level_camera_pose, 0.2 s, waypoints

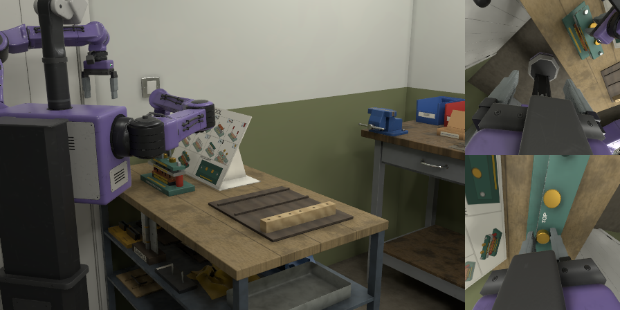R -272 507 1927, 0 100 0, -57 0 -82, 33. L -474 260 1834, 0 100 0, 97 0 -23, 94. Base. Camera 621, 0 26 97, 100 1 0
R432627732500600500443500418033 L382565708500600500597500477094 B500500500

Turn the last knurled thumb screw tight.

R432627732500600500402500478000
